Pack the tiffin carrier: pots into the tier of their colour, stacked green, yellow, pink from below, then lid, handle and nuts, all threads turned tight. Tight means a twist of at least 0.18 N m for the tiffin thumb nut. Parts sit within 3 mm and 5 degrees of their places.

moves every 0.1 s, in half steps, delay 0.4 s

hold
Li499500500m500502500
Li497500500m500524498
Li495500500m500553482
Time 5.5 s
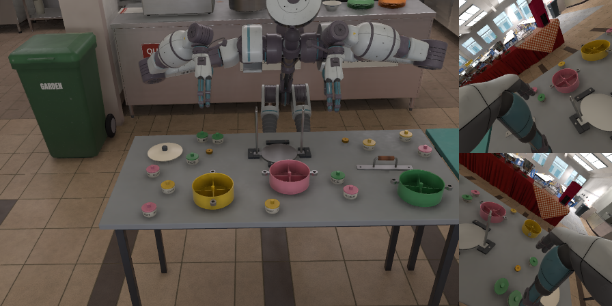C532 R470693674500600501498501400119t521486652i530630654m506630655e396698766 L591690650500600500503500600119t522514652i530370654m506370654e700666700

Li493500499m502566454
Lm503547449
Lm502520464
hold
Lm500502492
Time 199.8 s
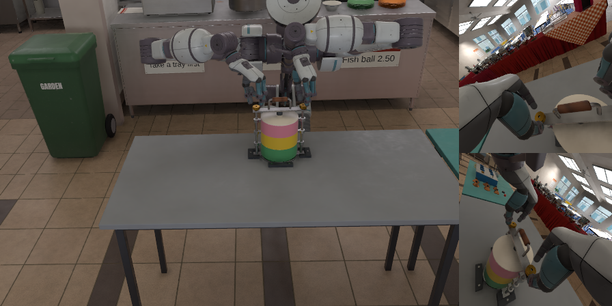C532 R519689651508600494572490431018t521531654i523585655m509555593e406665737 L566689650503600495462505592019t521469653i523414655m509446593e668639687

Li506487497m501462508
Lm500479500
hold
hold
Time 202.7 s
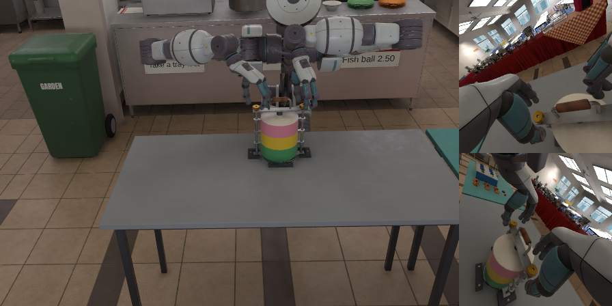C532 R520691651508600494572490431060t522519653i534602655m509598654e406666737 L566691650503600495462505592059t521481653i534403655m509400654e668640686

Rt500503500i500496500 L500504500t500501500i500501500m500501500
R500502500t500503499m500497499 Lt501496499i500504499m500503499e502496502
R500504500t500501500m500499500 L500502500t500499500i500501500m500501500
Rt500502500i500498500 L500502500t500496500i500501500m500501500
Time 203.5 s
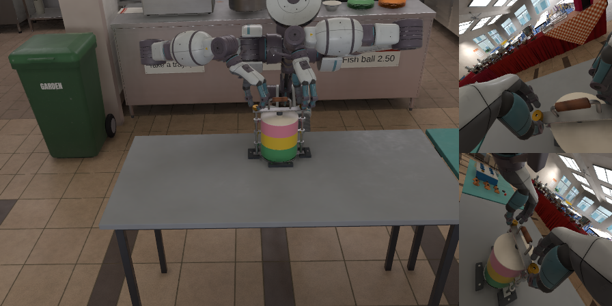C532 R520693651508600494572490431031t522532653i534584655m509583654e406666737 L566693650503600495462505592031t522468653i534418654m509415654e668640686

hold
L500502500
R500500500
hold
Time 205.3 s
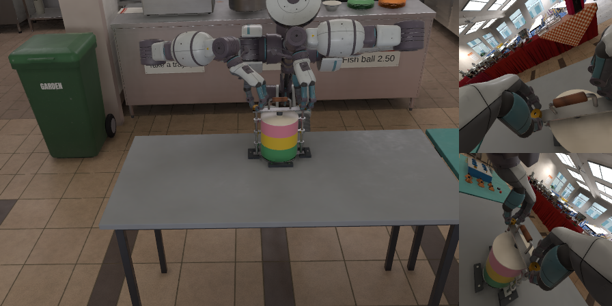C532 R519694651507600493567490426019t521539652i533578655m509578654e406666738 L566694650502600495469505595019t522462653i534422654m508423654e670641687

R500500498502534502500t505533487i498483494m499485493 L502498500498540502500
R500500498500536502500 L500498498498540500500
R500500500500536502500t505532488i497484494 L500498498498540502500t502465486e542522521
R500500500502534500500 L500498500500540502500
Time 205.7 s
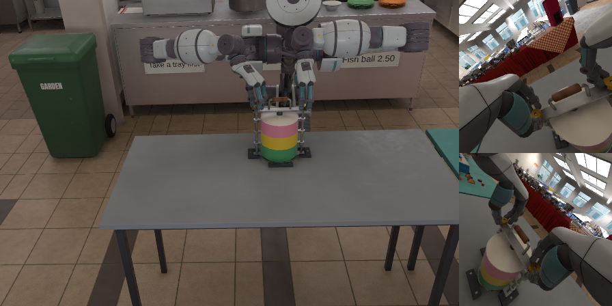C532 R520694651505600492550491414018t521538653i533577655m509578654e407664737 L566694650501600493490507599019t523462653i534422654m508423654e676644689

R502500500502534500500t505531489i497485495m500486494e519474478 L502498500500540502500
R500500498502534502500 L500498498498538502500
R500500500502534502500 L500498500498538502500t501466487
R500500500502536502500 L500498500500540502500
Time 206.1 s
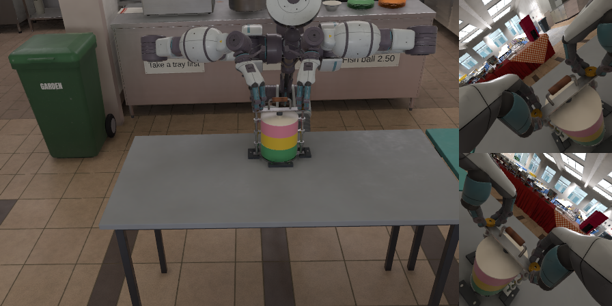C532 R520694651502600492527492404018t520538653i534576654m508577654e409661734 L566694650499600492519508598019t523462653i534422654m508423654e685648693

R500500500502536500500t507530489i497486495 L498498500500538502500
R500500500502534500500t508530489i497487495e527474471 L498498500500532504500e521520514
R500500500502532500500 L498498502500522502500t499467487m500513494
R500500500502522502500t510530490 L498498502500512502500
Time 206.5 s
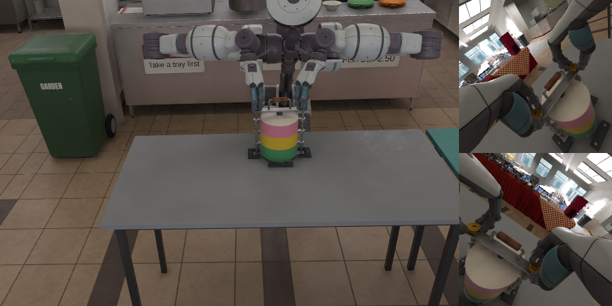C532 R520694651500600493501493400019t519538653i534575654m510578654e413656729 L566694650497600492546509588018t524461653i534422655m508424654e693654696

R498500500502512502500 Lt497468487
R498498500500508500500
R498500500500506500500t511531489
R498500502500506500500
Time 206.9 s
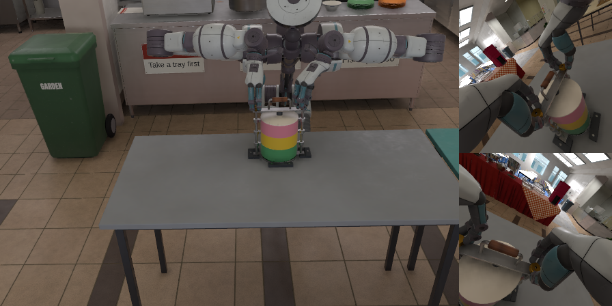C532 R520694651499600495477494403019t517538653i534575654m510579654e418652723 L566694650494600493563509577018t525461653i534421655m508424654e697658699

R498500500500506500500
hold
Rt512531489i497488496 Lt496468487
hold
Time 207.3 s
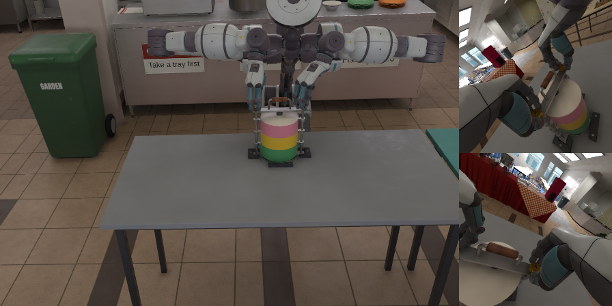C532 R520694651498600495473494404019t518537653i534575654m510578654e420650721 L566694650494600493563509577018t525461653i534421655m508424654e698659699

hold
R498498500t506516496i499493498m499492497 L496496502t498484495i498509497m500507497
R498496500t499500500i500499500m500499500 Lt501500500i500501500m500501500
Ri500500499m500501500 Lt501500500i500499500m500499500
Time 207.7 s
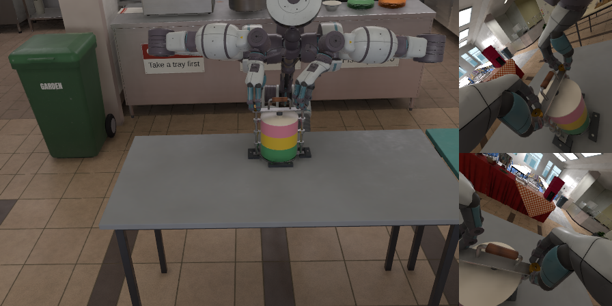C532 R520694651498600495472494404019t518537653i534575654m510578654e420650721 L566694650493600493563509577018t524461653i534421655m508424654e698659699

R500496502t500500499i500501500 L496496504t501500500
R500496502500502500500t501500500i500501500m500501500 L498496504i500499500m500499500
Rt501500500i500501500m500501500 Lt500499499i500498500
Rt501496500i500505500m500505500 L500498500t500503499i500495500m500496499
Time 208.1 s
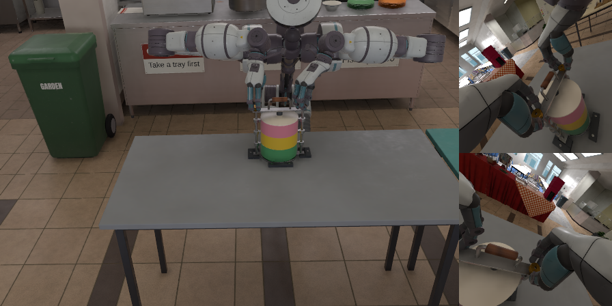C532 R520694650498600495471494404022t517535653i534576654m510579655e420650721 L566694649493600493564509577021t524464653i534421655m508424654e697659699

R500496500t502493500i499510500m500508500 L500496500t499506500i500495500m501492500
R500486500t502491500i499513500m499510500 L500484500t498506500
R500472502t502491500i499512500m499510500 L500472500t498503501m501496501
R500454502500498500500t502492500i500509500m500509500e503478508 L502452500
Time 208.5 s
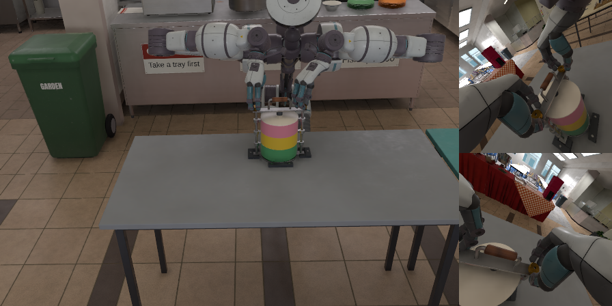C532 R520693651498600495471494405025t518534653i534578654m510581655e420650721 L566693650493600493564510576024t524465653i534419655m508421654e697659699

R498442502502494500500m500505500 L504438502500496498500m500501500e493464505
R490440503502488500500e491500513 L512438503502492498500m500501500e493460507
R477450504502480498500e478526518 L522450504502488498500e501470512
R463468504502474498500t500499500e466534532 L536470504504484496500e512480519
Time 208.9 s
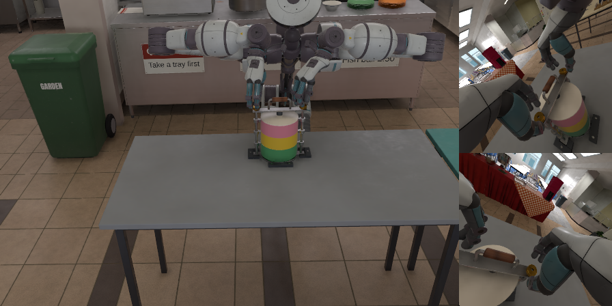C532 R520689651498600495471494405048t520524653i533592654m509593655e421649721 L566689650493600493564510577036t522470653i534415655m509414655e697657699

R455480505502472500500 L550482506504482496500e523488527
R449490508504468500500 L569492510506476497500e534494536
R447496510504464500500e456556549 L585498513507472495500e540496543
R441500509504464498500e458562550 L581500511507476495500e540500543
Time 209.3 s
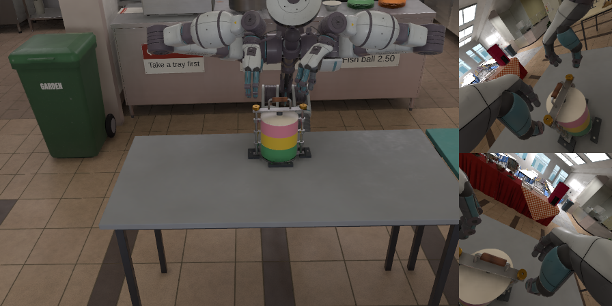C532 R517677651499600496482496402055t521520653i534596654m509596655e419648724 L570677650495600494558508581035t522470654i534415655m509415655e696651701

R437504507504464498500e464546554 L568500508507482495500
R439500507502466500500 L548500505504488496500
R443500510502470500500 L530500505502492498500
R455500507502480500500 L516502502
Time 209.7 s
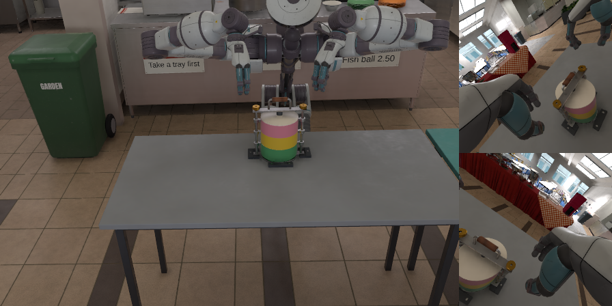C532 R506675653499600498507498400056t521520653i534596654m509596655e410657734 L586675653498600498543503590035t522470654i534415655m509415655e704649709

R471502505502488500500
R486500500 L500502498500500498500
R496500500
hold
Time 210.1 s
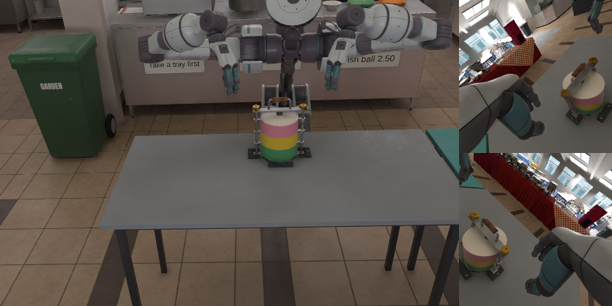C532 R493675655499600500531500405056t521520653i534596654m509596655e403665746 L595675654499600500535500594035t522470654i534415655m509415655e709650715

hold
hold
hold
hold
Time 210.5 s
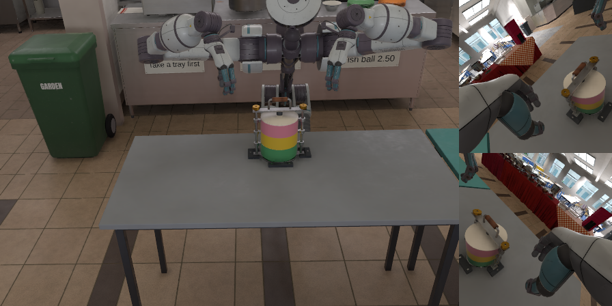C532 R490675655499600501534501406056t521520653i534596654m509596655e401667748 L595675654500600500535500594035t522470654i534415655m509415655e710650715

hold
hold
hold
hold
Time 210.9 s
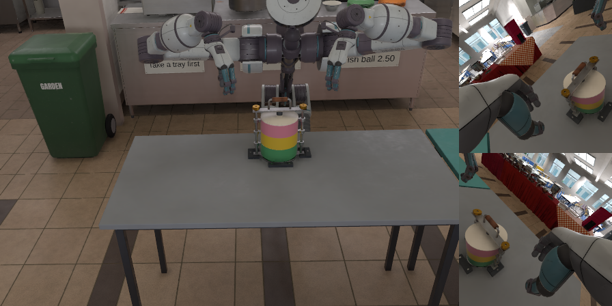C532 R490675655499600501534501406056t521520653i534596654m509596655e402667748 L595675654500600500535500594035t522470654i534415655m509415655e709650715

hold
hold
hold
